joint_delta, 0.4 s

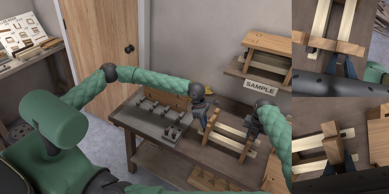R joints -46 115 42 99 106 -81 25, 743 -552 122, 0 0 -100, 0 -100 0, 20. L joints 95 5 -88 89 96 -71 -6, 701 -324 126, 0 -37 -93, -100 0 0, 19. Torso joints 501. Base. Camera -152 -512 989, 64 42 -64, 55 -84 0

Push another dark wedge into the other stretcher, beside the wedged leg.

R498499501499503502498480 L490497493498492504499481 B500500500
